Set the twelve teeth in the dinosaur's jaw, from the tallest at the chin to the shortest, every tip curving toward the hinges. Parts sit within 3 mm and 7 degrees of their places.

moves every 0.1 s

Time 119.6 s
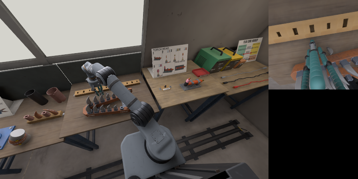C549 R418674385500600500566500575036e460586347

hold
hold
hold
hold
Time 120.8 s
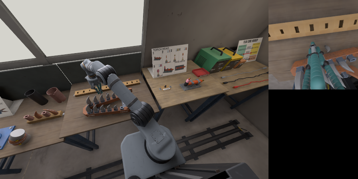C549 R419667385499600500561500579019e462582346

R519468496500473499500
R523475495499469499500
R524482494499467499500
R525485495499467499500
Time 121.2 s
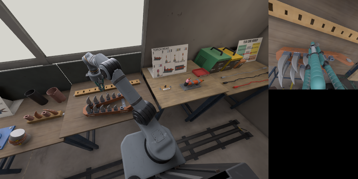C549 R428655383499600500520500598019e471570343

R524487495499466499500
R524489495499466499500
R524491494499467499500
R525491495500467499500
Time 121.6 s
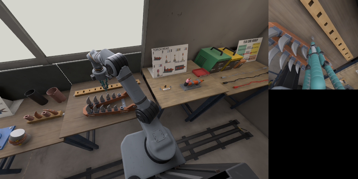C549 R439650381500600499469501595019e480563342

R525492495500467499500
R525493495499467499500
R526494495499467499500
R528495494499467500500
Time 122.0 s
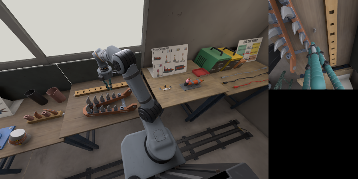C549 R450647379500600499427501568019e490557339

R530498494499467500500
R531502494499468500500
R527511495499472500500
R521518496500478499500
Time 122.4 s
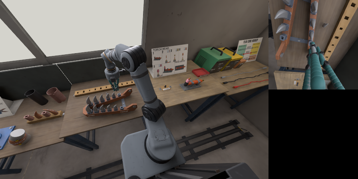C549 R463649376500600498404500527019e500553337

R512518497500488499500
R504514499
R501508500
R500502500500500500500
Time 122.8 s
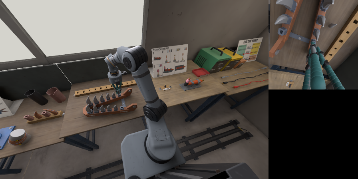C549 R466655375501600498401501516019e501554338

hold
R500499500
hold
hold
R500501500
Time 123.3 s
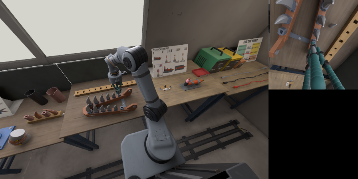C549 R466655375501600498401501516019e501554338

R501503501
R501505501
R500505500
R500505500
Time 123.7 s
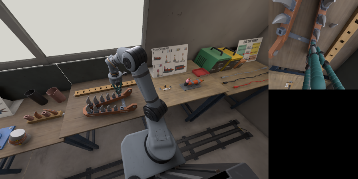C549 R466657375501600498401501516019e500555339

R500505500
R500505500
R500507501
R500507501
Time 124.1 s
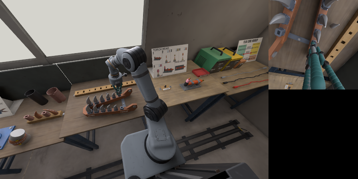C549 R466660375501600498401501516019e500555340

R500505501
R500505501
R500504501
hold
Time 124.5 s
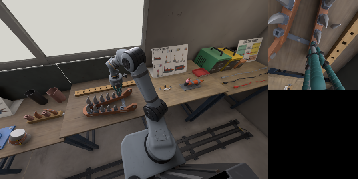C549 R466662375501600498401501516019e499556341

hold
R500500501500500499515
hold
R500500500
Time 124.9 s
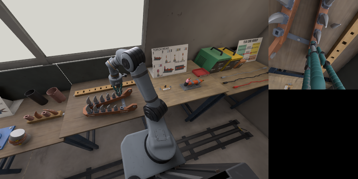C549 R466662376502600497401502516030e499556341

hold
hold
hold
R500491500
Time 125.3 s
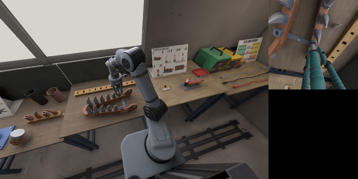C549 R466661375502600497401502516034e499556341

R499480500
R496467501500501500500
R491461502500504500526
R474474505500512500500
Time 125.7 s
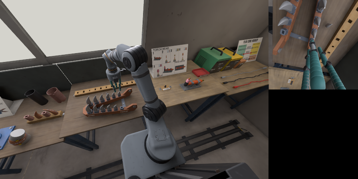C549 R463647377501600498402501521038e500553337

R458495508501519500500
R450512509501524500500
R452521508501526500500
R461526507501522501500
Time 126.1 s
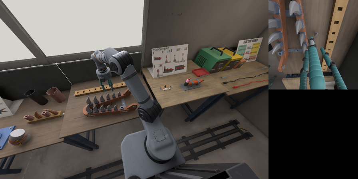C549 R443652380501600499415502553060e485561341

R470528505501517501500
R482523504501510501500
R492516502501504501500
R498509500
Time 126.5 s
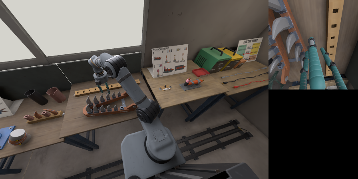C549 R436661381501600499423501564060e477568344

hold
hold
hold
hold
R500509501500500500476
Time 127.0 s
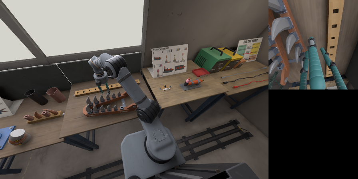C549 R436661381500600500423500564060e477568344

R500518501
R500524501501500500500
R500526500501500500500
R500521500
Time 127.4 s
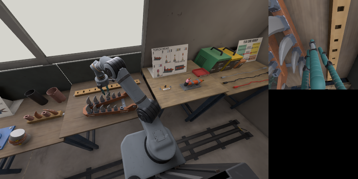C549 R436669382501600500423500564039e475572346

R500513500
R500505500
hold
hold
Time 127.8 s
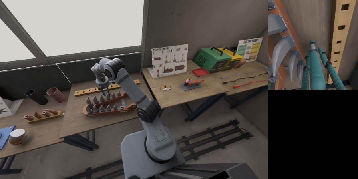C549 R436674382501600500423500564036e475573347

R500500500500500500464
hold
hold
hold
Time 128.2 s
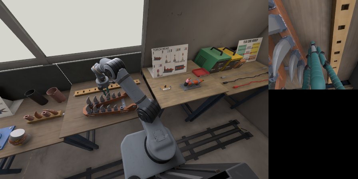C549 R436674382501600500423500564021e475573347

hold
hold
hold
hold
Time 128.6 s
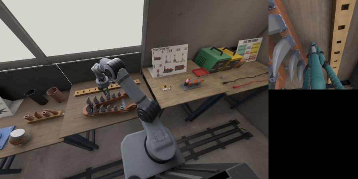C549 R437674382501600500423500564019e475573347

hold
hold
hold
hold
R500490500
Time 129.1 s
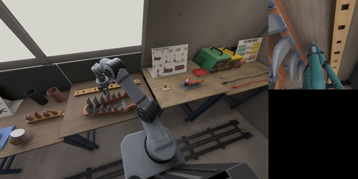C549 R437674381501600500423500564019e475573346

R500478500
R500464500
R500454500
R501448499
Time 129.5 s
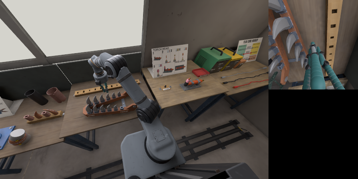C549 R436657382500600501423500563019e478567344

R502448498500502500500
R506456494500512500500
R512466489499523499500
R516479483499530499500
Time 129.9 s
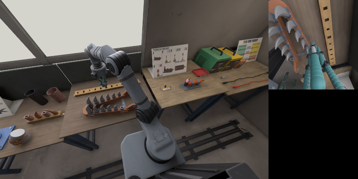C549 R440639378500600501440499580019e482560339

R518489481499533500500
R518495481499535500500
R517499482499536500500
R516503483499535499500
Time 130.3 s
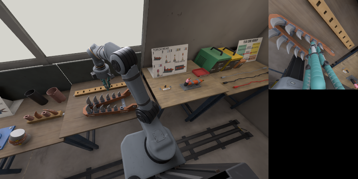C549 R447638370500600500489499599019e489552332

R516504484499535499500
R515504484499535500500
R515504485499535500500e514493491
R515505485499535500500
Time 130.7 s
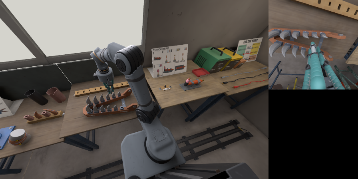C549 R454640363500600500541500591019e495548327

R514506485499536500500
R514506485499535499500
R514506485499535499500
R515506485500535499500
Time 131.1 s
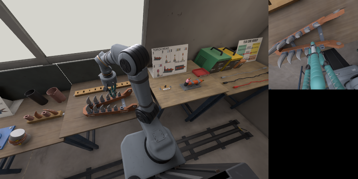C549 R460643356501600499582500557019e500546322

R515507485500535499500
R515508484500535500500
R516508484499535500500
R517509483499535499500
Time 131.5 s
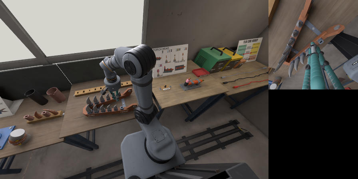C549 R467646350500600498600500507019e504543316

R517511482499535499500
R516513483500532499500
R515514485500528499500
R510514489500518499500
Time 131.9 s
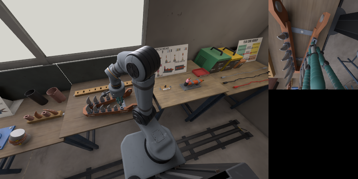C549 R474652342501600498593499462019e506542311

R505513494500507499500
R502508498
hold
hold
